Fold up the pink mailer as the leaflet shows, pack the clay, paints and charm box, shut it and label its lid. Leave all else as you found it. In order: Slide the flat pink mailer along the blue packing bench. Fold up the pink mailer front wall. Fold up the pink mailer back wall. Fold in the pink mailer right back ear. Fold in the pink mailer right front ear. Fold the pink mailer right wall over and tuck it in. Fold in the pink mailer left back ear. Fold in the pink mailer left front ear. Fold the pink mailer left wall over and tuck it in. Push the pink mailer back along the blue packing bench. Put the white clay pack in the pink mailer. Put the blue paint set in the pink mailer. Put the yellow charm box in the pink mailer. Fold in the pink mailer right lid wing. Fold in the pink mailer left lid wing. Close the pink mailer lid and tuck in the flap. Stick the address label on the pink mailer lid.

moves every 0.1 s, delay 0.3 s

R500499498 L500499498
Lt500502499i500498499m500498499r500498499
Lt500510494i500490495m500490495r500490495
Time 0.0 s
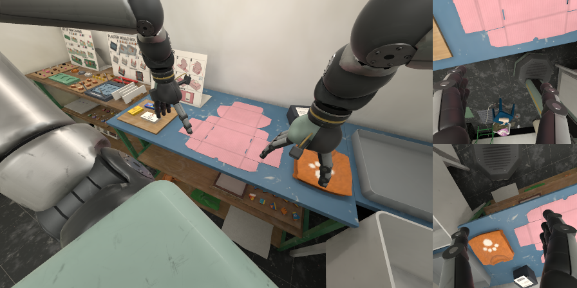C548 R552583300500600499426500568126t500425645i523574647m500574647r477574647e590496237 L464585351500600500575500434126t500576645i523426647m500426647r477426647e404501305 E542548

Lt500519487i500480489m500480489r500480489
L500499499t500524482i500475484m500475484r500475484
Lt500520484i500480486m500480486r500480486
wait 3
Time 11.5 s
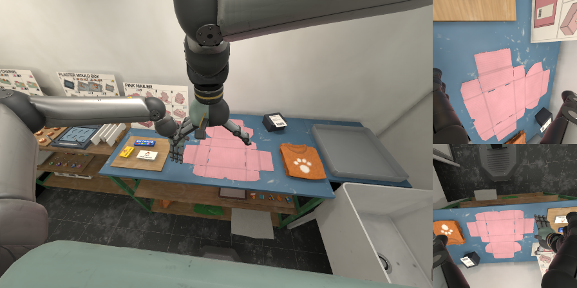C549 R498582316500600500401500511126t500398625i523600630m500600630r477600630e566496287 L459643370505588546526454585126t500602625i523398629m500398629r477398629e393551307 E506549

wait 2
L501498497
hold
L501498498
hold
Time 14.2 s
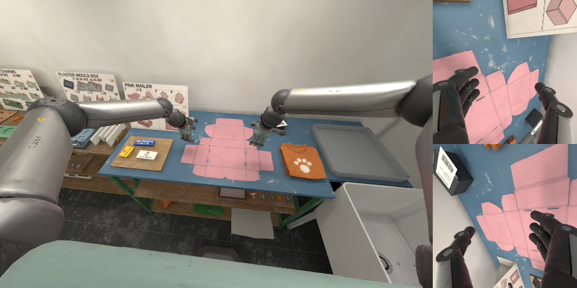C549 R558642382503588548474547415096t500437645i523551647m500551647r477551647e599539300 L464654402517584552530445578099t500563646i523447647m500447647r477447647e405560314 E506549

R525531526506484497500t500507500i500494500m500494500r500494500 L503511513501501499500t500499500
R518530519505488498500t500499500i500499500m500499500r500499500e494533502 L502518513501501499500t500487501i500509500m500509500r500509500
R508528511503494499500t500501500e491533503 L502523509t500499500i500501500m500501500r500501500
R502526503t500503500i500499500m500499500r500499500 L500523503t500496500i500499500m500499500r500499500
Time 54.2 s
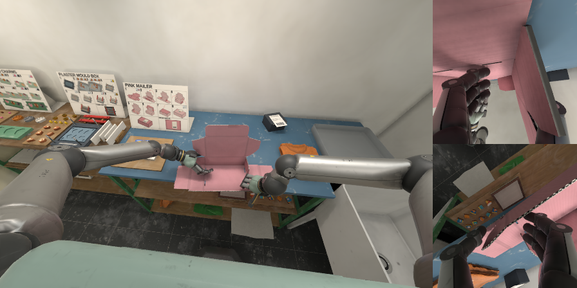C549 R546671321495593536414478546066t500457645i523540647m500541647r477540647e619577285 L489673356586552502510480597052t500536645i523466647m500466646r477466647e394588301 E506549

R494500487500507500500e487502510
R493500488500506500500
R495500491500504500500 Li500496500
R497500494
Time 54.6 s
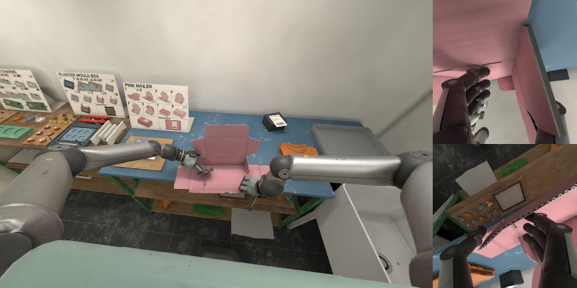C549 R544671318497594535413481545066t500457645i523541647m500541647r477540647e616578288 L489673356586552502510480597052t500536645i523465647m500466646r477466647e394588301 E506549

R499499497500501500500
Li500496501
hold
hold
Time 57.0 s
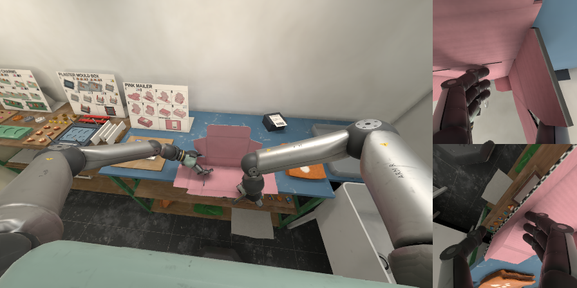C549 R543677314517597517442496581066t500457645i523543647m500541647r477540647e592568304 L489673356585552502510480597052t500535645i523464647m500466646r477466647e394588301 E506549

Li500500501
R499500497500500500500i500495500
R497500495500502500500 Li500501501
R497500494
R497500494500502500500i500495500 Lt500498499
Li500502500
R500500498500499500500
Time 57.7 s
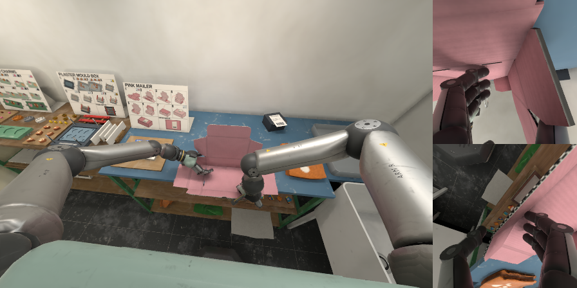C549 R542677313517597517444495582066t500457645i523542647m500541647r477540647e591569305 L489673356585552502510480597052t500535645i523464647m500466646r477466647e394588301 E506549

R502494502503491501500
R503488506508482503500
R504485506512475505500i500498500 Lt500497500i500503501
R505486503513473506500i500502500
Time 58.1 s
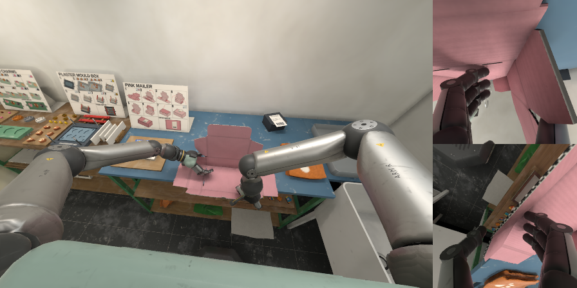C549 R542677312517597517445495583066t500457645i523541647m500541647r477540647e591569305 L490673356585552502510480597052t500536645i523464646m500466646r477466647e394588301 E506549

R504491501508482504500i500503500
hold
R499499501501499501500i500502500
Li500503500
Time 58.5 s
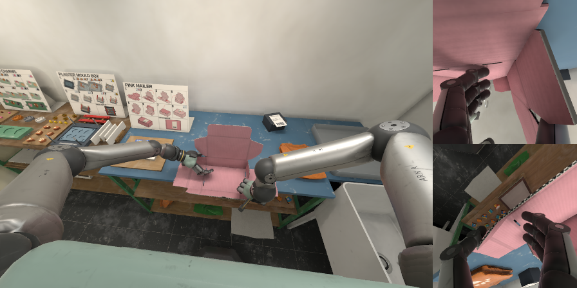C549 R543671314502594535422480559066t500457645i523538647m500541647r477540647e604566299 L490673356585552502510480597053t500536645i523465647m500466646r477466647e394588301 E506549

hold
R500500500500498499500 Li500504500
R498497501503488494500e492495506
R495494502506477490500
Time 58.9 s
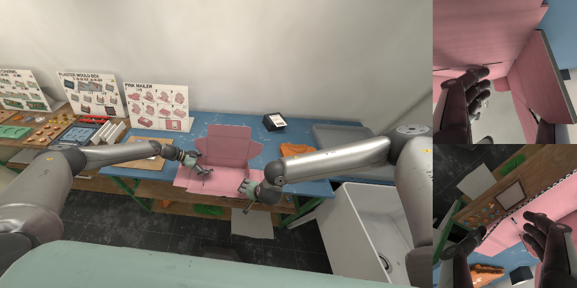C549 R543671314499593537419477554066t500457645i523540647m500541647r477540647e608565297 L490673356585552502510480597053t500536645i523465647m500466646r477466647e394588301 E506549

R494493503506473493500
R494491503504474498500e521489487
R496490502502474504500e535484476 Li500505500
R496489501502473509500e545487464
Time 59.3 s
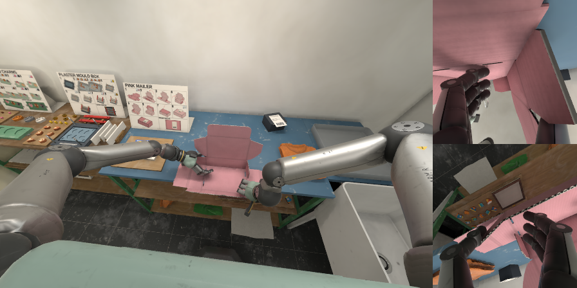C549 R542670315499591541409482538066t500457645i523540647m500541647r477540647e605564298 L489674356585552502510480597053t500536645i523465647m500466646r477466647e394588301 E506549

R496489500500469513500e551500451 Lt500496499
R497489498498464514500e548513446
R499492496497459507500e526509468
R500497493496456496500e495491507
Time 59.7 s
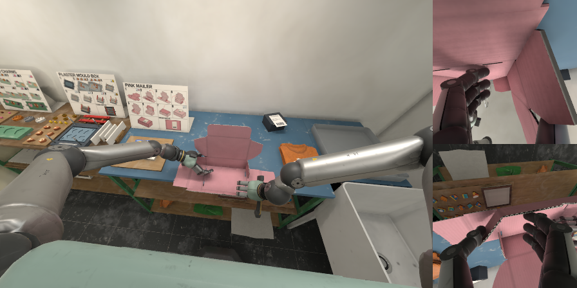C549 R539666316479589541403478499066t500457645i523541647m500541647r477541647e618559289 L489674356585552502510480597053t500536645i523465646m500466646r477466647e394588301 E506549

R499500492495454487500e472478536
R499501492496454482500e458473546 L498506499501500500500t500496500i500505501
R501502492499457479500t500502500
R503504493504460477500e449487540
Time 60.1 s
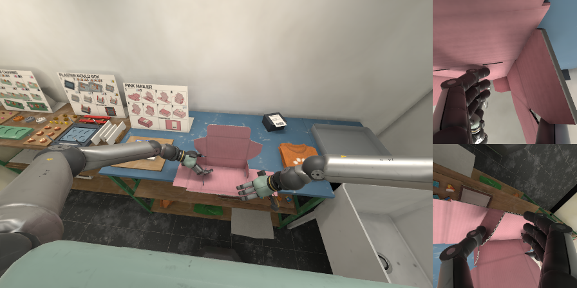C549 R537663314455588516421468448066t500457645i523541647m500541647r477541647e628560278 L489674356585552502510480597053t500536645i523466646m500466646r477466647e393588301 E506549

R502507493513470477500e455498531
R500511493524483481500e463503523 Li500505500
R495511495528497487500e459504522
R490510498526509493500e453512523
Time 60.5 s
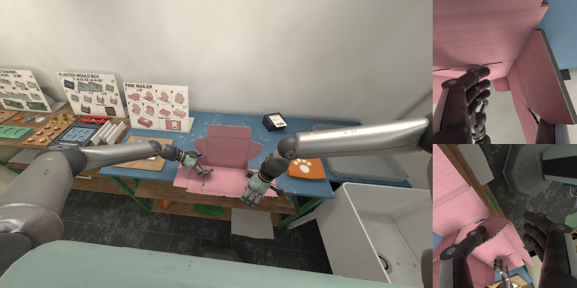C549 R539664311481598493462486408066t500457645i523541647m500541647r477541647e610551295 L490674355585552502510480597053t500536645i523466647m500466646r477466647e394588301 E506549

R487509501525516497500e443521522
R483508501522519501500
R475504503512524506500
R471501504502528512500
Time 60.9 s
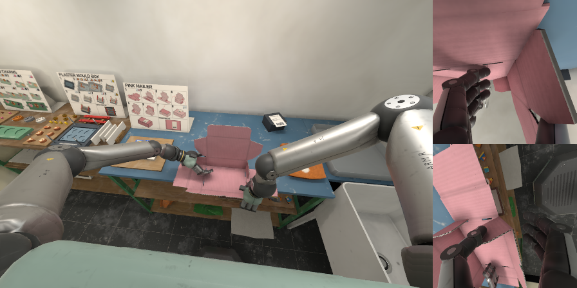C549 R538669310501596527471526408065t500458645i523541647m500541647r477541647e593553305 L489674356585552502510480597053t500536645i523466647m500466646r477466647e394588301 E506549

R473500504495527514500
R478501502493523514500t500500499
R484501500493518511500 Li500504499
R489501500495514508500
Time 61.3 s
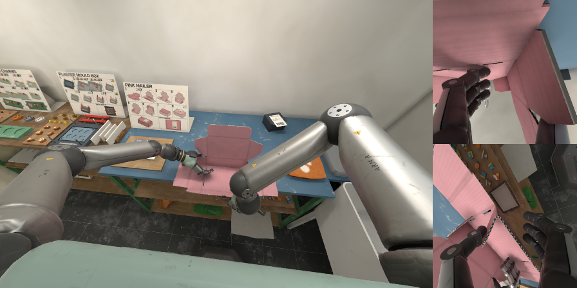C549 R529670312507590543440538430065t500458645i523541647m500541647r477541647e575562310 L490673356585552502510480597053t500536645i523466647m500466646r477466647e394588301 E506549

R494500500497508504500
Rt500501501 Li500503500
Lt500496499i500502500
hold
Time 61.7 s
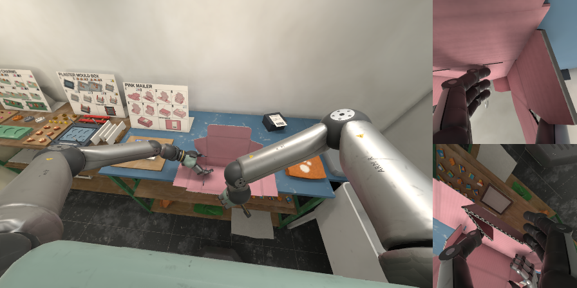C549 R521671313503594533417521448066t500457644i523541647m500541647r477541647e577565309 L489673356585552502510480597053t500536645i523467646m500466646r477466647e394588301 E506549

R500496498t500499500i500502500m500502500r500502500
R500483492t500494500i500506500m500506500r500507500e498486502 Li500502501
R501471487500500501500t500490500i500509500m500509500r500511500 Li500501501
R508467486499503504500t500485500i500511500m500511500r500515499
R519473489497507508500t500483499i500512500m500512500r500515499e541481490
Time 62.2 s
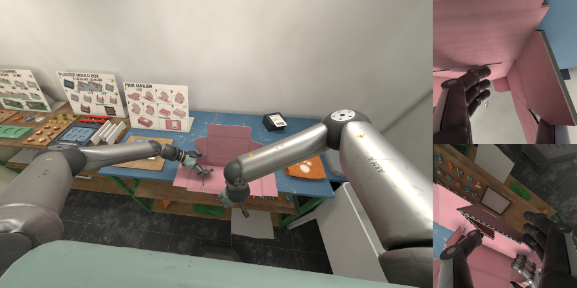C549 R520671312503595532416519450066t500457645i523541647m500541647r477541647e577565309 L490673356585552502510479597052t500536645i523467646m500466646r477466647e394588301 E506549

R530483494494510513500i500512500m500512500e567483478
R537490498493512516500t500490500i500512500m500512500r500509500 Li500500501
R540493499492513517500t500490500i500512500m500512500r500508501
R541493499492514518500t500491501i500512500m500512500r500509501
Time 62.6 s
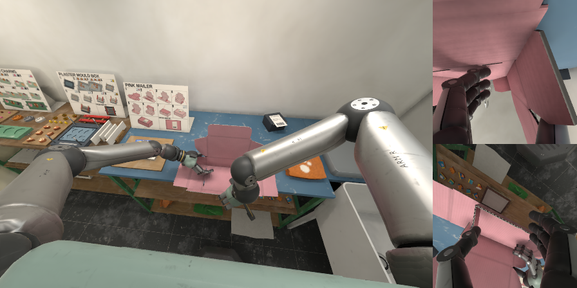C549 R524659307499595530412513454090t500444645i523552647m500552647r477556646e586556308 L490673356586552502510479597052t500536645i523467646m500466646r477466647e395588301 E506549

R541493499493514519500t500493501i500511499m500509500r500509500 Li500500501
R541494499493514519500t500495501m500506500
R545499499493515520500t500495500i500503500m500503500 Li500499501
R548506497493517522500
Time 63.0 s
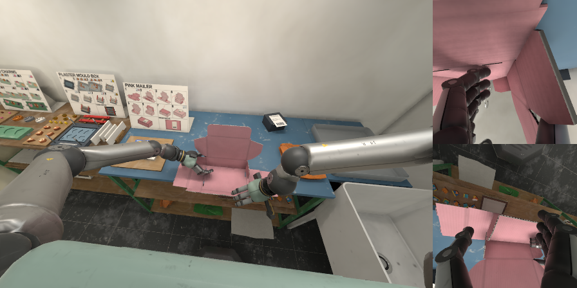C549 R539655306479596521405486472118t500432645i523567647m500567647r477568647e621555286 L489674356585552502510479597052t500536645i523467646m500466646r477466647e394588301 E506549

R548518493496517522500
R544531490500516520500
R539541489503515518500 Li500498501
R536547488505515516500
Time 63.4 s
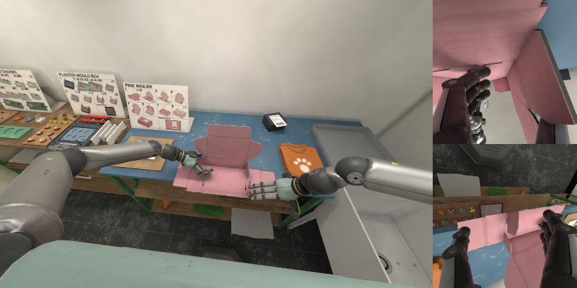C549 R557655306455587519411455497126t500425645i523574646m500574647r477574646e643560250 L489674356585552502510479597052t500536645i523467646m500466646r477466647e394588301 E506549

R533550487505515515500
R530550488505514514500e496521514
R522548491504510512500e492532523 Lt500497500i500497501
R514548495503507508500e489540520
